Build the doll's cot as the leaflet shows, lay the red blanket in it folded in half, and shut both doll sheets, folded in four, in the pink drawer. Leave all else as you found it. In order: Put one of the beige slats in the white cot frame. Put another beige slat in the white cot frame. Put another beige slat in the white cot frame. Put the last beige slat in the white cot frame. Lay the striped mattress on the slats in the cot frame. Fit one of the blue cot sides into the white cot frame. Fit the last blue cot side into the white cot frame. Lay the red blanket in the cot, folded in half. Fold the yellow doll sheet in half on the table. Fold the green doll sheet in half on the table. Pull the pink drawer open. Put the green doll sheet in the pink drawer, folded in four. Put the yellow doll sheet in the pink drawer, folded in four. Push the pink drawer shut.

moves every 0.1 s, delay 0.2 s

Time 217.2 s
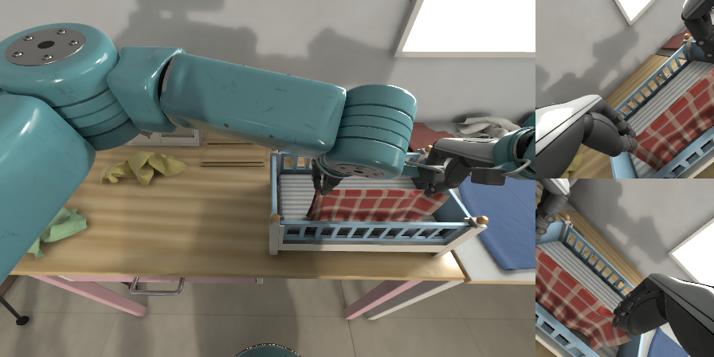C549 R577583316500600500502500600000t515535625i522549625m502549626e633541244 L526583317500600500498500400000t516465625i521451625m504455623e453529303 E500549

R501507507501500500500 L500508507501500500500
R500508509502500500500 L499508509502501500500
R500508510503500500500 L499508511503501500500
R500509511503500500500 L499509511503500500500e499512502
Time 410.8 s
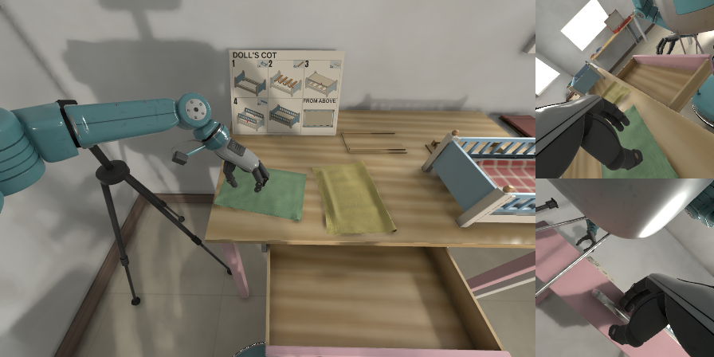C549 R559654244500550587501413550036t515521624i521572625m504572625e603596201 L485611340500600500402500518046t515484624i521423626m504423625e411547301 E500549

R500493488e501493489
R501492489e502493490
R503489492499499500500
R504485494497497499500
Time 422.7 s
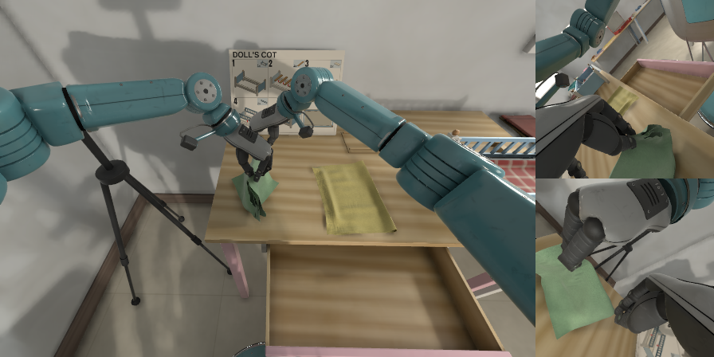C549 R498601370504598521402500518000t515542624i521552626m504549624e563560303 L492601340500600500402500519000t515463625i522451625m504453625e415541302 E500549

R500484495 L500484495
R500492497 L500491498
hold
hold
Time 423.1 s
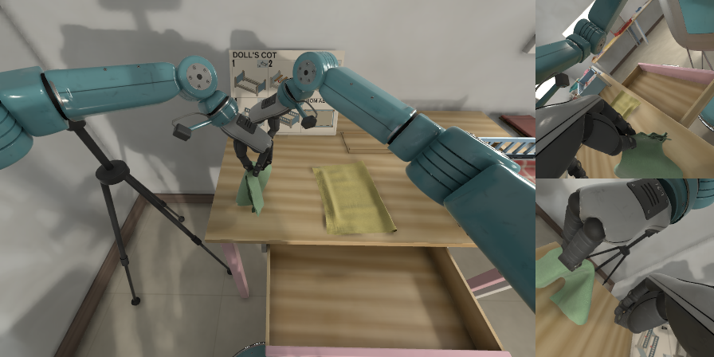C549 R498594368504598521402500518000t515542624i521552626m504549624e566558303 L492593337500600500402500519000t515463625i522451625m504453625e413537302 E500549

hold
hold
hold
Ri500497499
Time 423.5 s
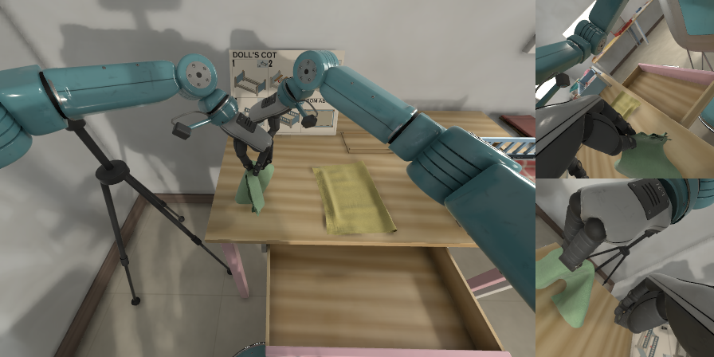C549 R498593368504598520402500518000t515542624i521552626m504549624e566557303 L492593337500600500402500519000t515463625i522451625m504453625e413537301 E500549

Rt500502499
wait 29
Rt501503500i499497499
hold
hold
Ri500497499
R501500500499500500500t500502499i500498499
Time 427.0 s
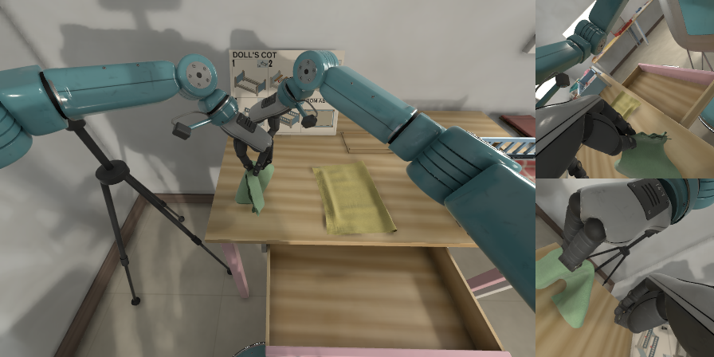C549 R498593368504598520402500518000t515542624i521552626m504549624e566557303 L492593337500600500402500519000t515463625i522451625m504453625e413537301 E500549

R502502499495503503500t500496500i500504500m500506501
R504504498490506506500t500483501i501518502m500519502
R505507498487507508500t500476501i501524501m500523501
R505507497487507509500t500476500i500523499m500523500
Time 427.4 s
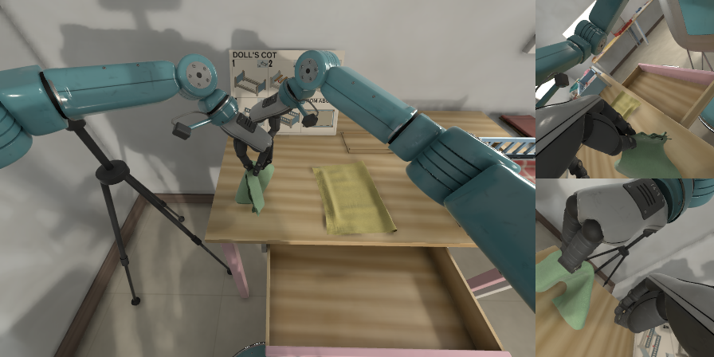C549 R498594367501599516402498521000t515541624i521553626m504552625e566558303 L492593337500600500402500519000t515463625i522451625m504453625e413537301 E500549

R505506497487508508500m500515499
R506506497486508508500i499506499
R505507497486508508500m500503500
R505507497487508509500e504506499
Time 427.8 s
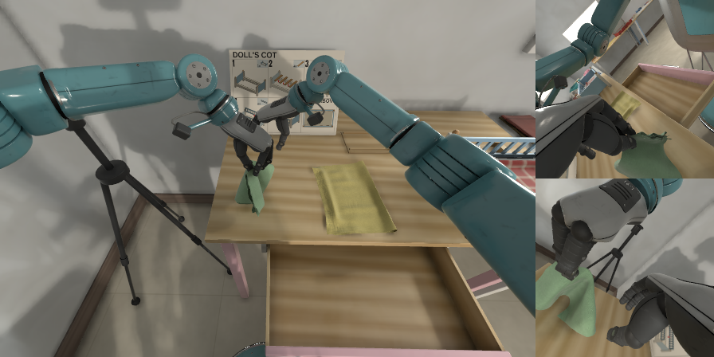C549 R500597365490599497406491533047t515516624i522578625m504578625e567560303 L492593337500600500402500519000t515463625i522451625m504453625e413537301 E500549

R505508496487508509500e506507498
R506508497487507508500
R505507497487507508500
R505507497487508508500
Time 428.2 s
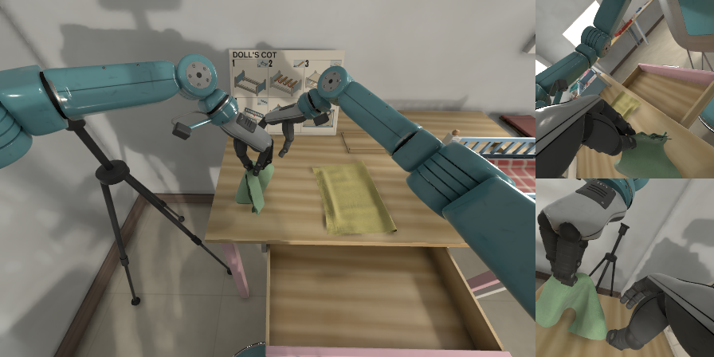C549 R502600363476595479412487546050t515514624i521579626m504580625e568563302 L492593337500600500402500519000t515463625i522451625m504453625e413537301 E500549

R506508496486508508500
R505507496487507508500
R503506497492505506500
R501502499497502502500
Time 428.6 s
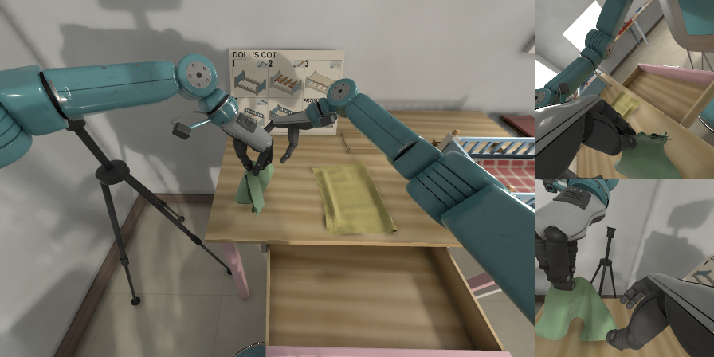C549 R503602361462586465419487557050t515514624i521579626m504580625e569567300 L492593337500600500402500519000t515463625i522451625m504453625e413537301 E500549

R500500500
hold
hold
hold
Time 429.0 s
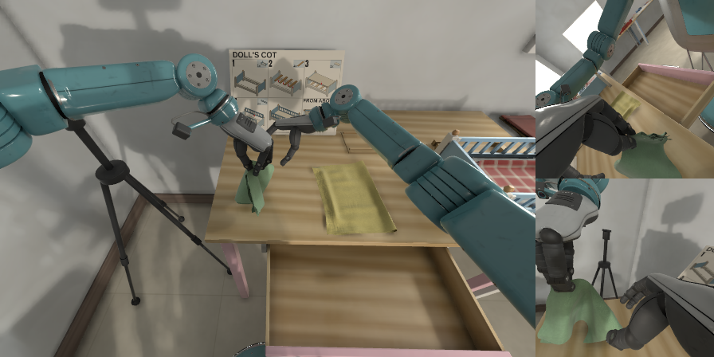C549 R504603361458582462421488560050t515514624i521579626m504580625e569569300 L492593337500600500402500519000t515463625i522451625m504453625e413537301 E500549

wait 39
R500501499
R498505498
R495509496
R494511495
R494512494
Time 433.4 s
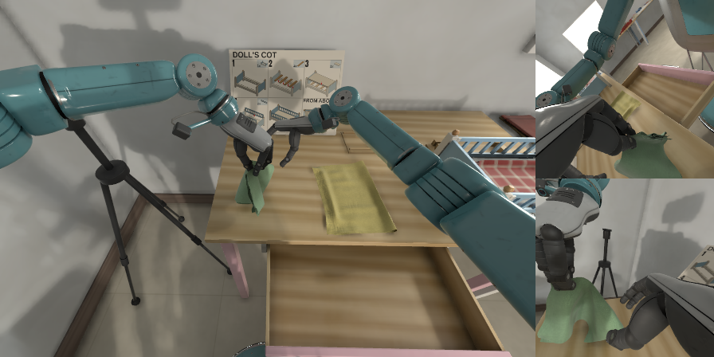C549 R503604360458582462421488560050t515514624i521579626m504580625e569569299 L492593337500600500402500519000t515463625i522451625m504453625e413537301 E500549

R494512494
R494511495
R494511495
R495511495
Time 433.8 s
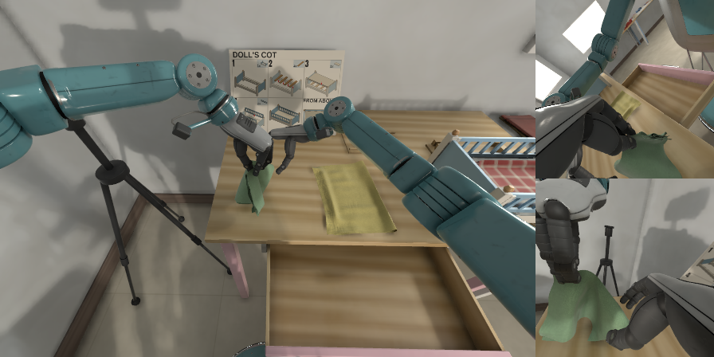C549 R501609358458583462421488560050t515514624i521579626m504580625e569572298 L492593337500600500402500519000t515463625i522451625m504453625e413537301 E500549

R497507497
hold
hold
hold
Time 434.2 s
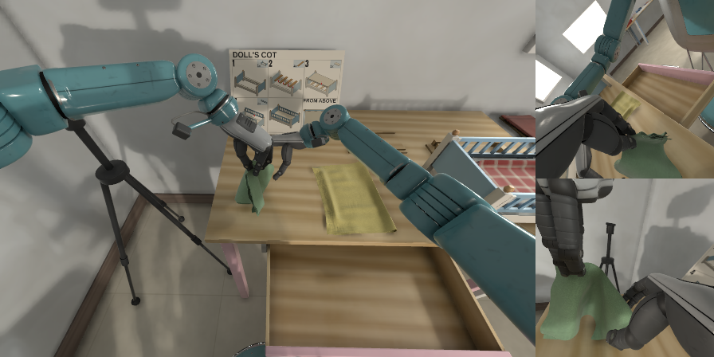C549 R499613356458582462421488560050t515514624i521579626m504580625e569575297 L492593337500600500402500519000t515463625i522451625m504453625e413537301 E500549

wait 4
Rt501505500i500495500m500495500
Rt501506500
Ri500495500m500495500
Rt500504500i500494500m500495500
Rt500504500i500494500m500495500
Ri500494500m500495500
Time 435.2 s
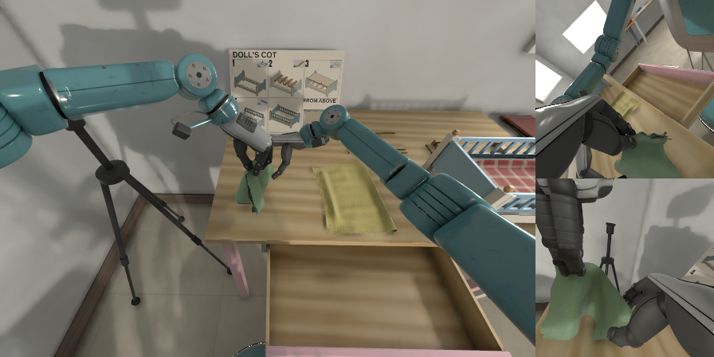C549 R499613356458582462421488560042t515518624i521575626m504575625e569575297 L492593337500600500402500519000t515463625i522451625m504453625e413537301 E500549

Rt500504500i500494500m500495500
Rt500504500i500494500m500495500
Rt500504500i500494500m500495500
Rt500504500i500494500m500495500
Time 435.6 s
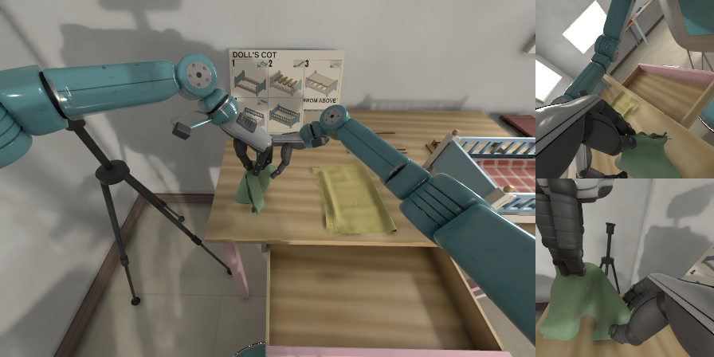C549 R499613356458582462421488560032t515522624i521568626m504570625e569575297 L492593337500600500402500519000t515463625i522451625m504453625e413537301 E500549

Rt500504500i500494500m500495500
Rt500504500i500494500m500495500
Rt499504500i500494500m500495500
Rt499505500i500494500m500494500
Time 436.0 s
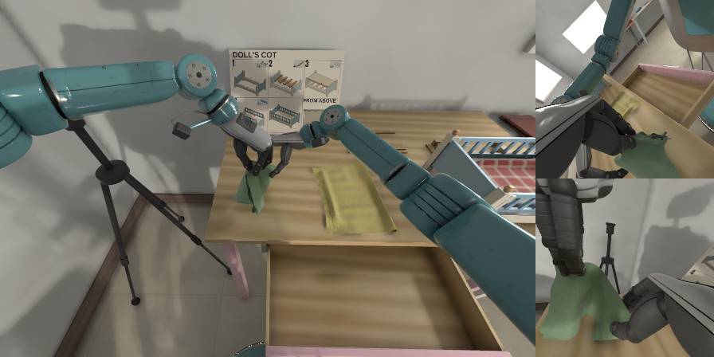C549 R499613356458582462421488560020t516527624i521560626m504563626e569575297 L492593337500600500402500519000t515463625i522451625m504453625e413537301 E500549

Rt500505500i500493500m500494500
Rt500505500i500493499m500494500
Rt500505500i500493498m500494499
Rt500505500m500494500
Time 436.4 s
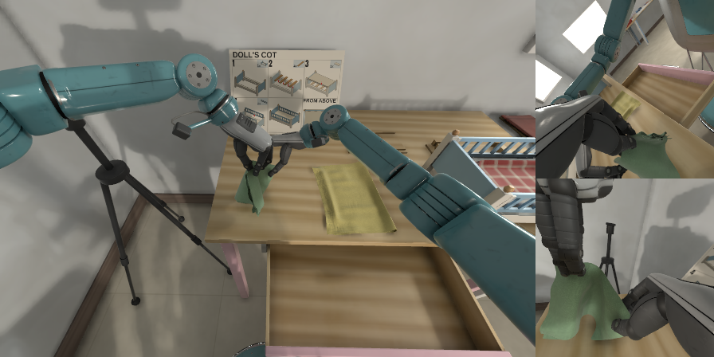C549 R499613356458582462421488560009t515531624i521554626m504557626e569575297 L492593337500600500402500519000t515463625i522451625m504453625e413537301 E500549

Rt500506500m500494500
Rt500505499
Rt501512496i499493497m500496497
Rt502524491i497485494m501493495
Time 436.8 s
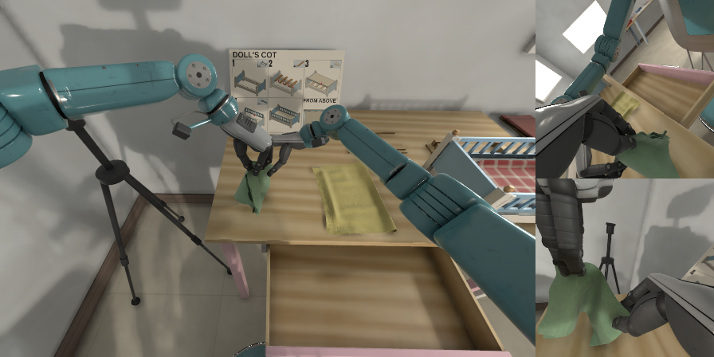C549 R499613356458582462421488560001t515534625i522550625m504550626e569575297 L492593337500600500402500519000t515463625i522451625m504453625e413537301 E500549

Rt504533486i496479490m501490494
hold
Ri493484492
Ri495481491m503490495
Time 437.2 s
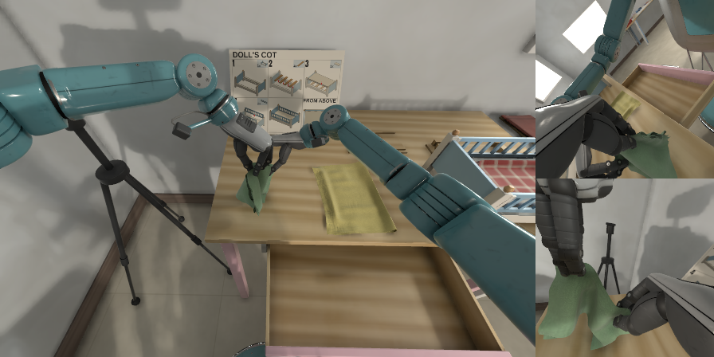C549 R499613356458582462421488560000t514538624i525547625m504549625e569575297 L492593337500600500402500519000t515463625i522451625m504453625e413537301 E500549

hold
Rm502489494
hold
hold
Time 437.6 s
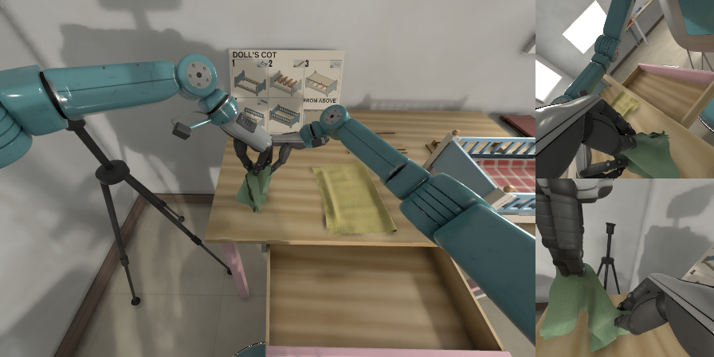C549 R499613356458582462421488560000t513538625i522548625m507550626e569575297 L492593337500600500402500519000t515463625i522451625m504453625e413537301 E500549

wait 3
Rt506530486
hold
R499497502503498498500i497480490
R499492505508495495500
R499488508511493493500
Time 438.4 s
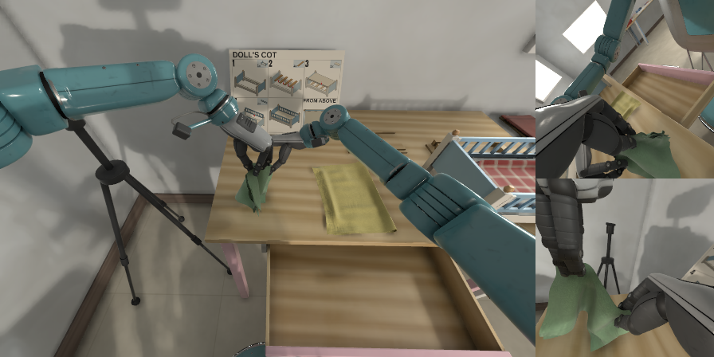C549 R499613356458582462421488560000t513538624i522548625m506550626e569575297 L492593337500600500402500519000t515463625i522451625m504453625e413537301 E500549

R498487508512492492500
R498487508512492492500
R498487507512492492500
R498487506512492492500
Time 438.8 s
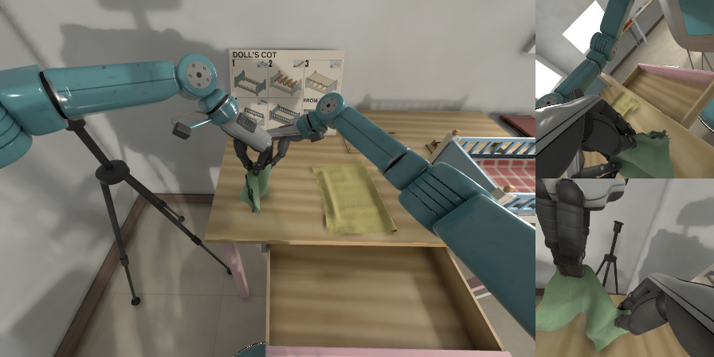C549 R499609359469590471415487551000t512538624i521548625m506550626e567570299 L492593337500600500402500519000t515463625i522451625m504453625e413537301 E500549

R498487505512492492500
R498486504512492492500
R497485504513492492500
R497485503513492492500e502487503
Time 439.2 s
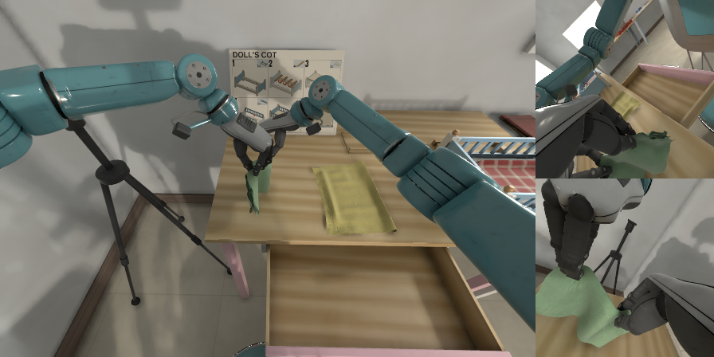C549 R499604362481597483409489540000t512538624i521548625m506550626e565565301 L492593337500600500402500519000t515463625i522451625m504453625e413537301 E500549

R497485502512493493500e503487503
R498485501512493493500
R498486501512492492500
R498489501509494494500
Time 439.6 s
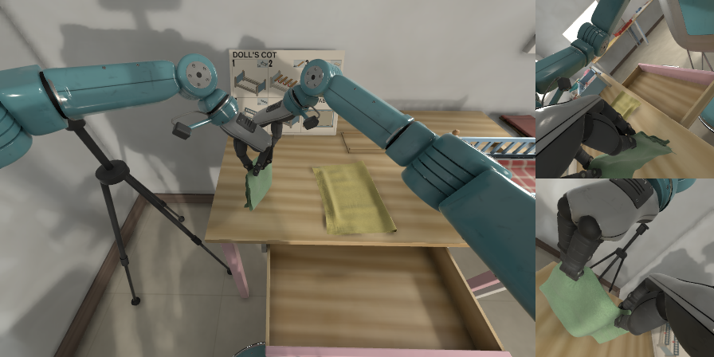C549 R498598364494600499404494528000t512538624i521548625m506550626e565560303 L492593337500600500402500519000t515463625i522451625m504453625e413537301 E500549

R499495500504497497500
R500499500
hold
hold
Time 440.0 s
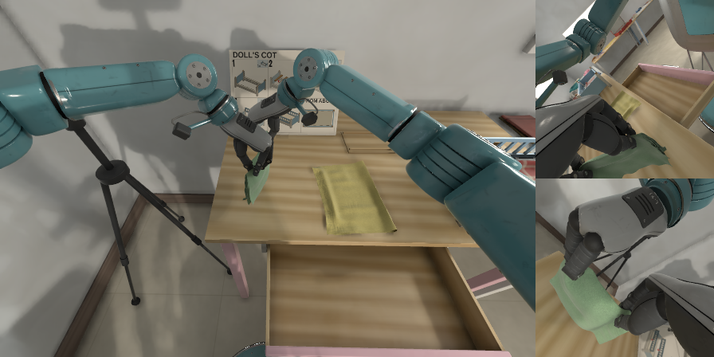C549 R497593365503599514402500518000t512538624i521548625m506550626e566557303 L492593337500600500402500519000t515463625i522451625m504453625e413537301 E500549

hold
hold
hold
hold
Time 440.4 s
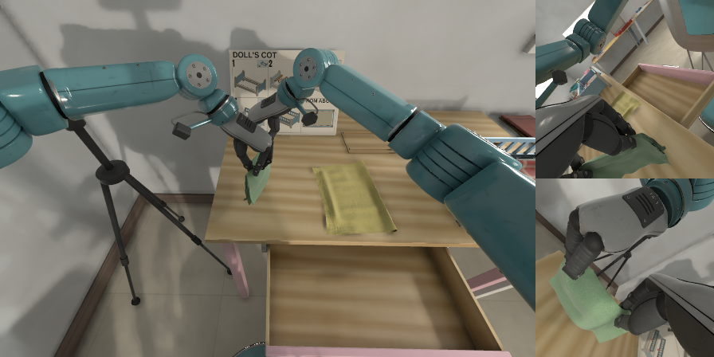C549 R497593365503599514402500518000t512538624i521548625m506550626e566557303 L492593337500600500402500519000t515463625i522451625m504453625e413537301 E500549

hold
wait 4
B499497500
B494488500
L501500499 B488476500
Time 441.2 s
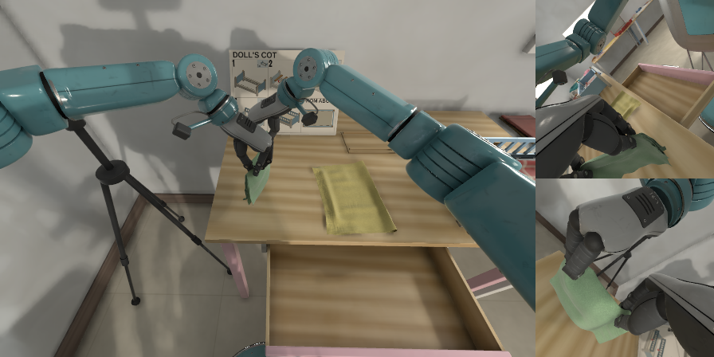C549 R497593365503599514402500518000t512538624i521548625m506550626e566557303 L492593337500600500402500519000t515463625i522451625m504453625e413537301 E500549

B482465500
B477457500
B474451501
B472447501
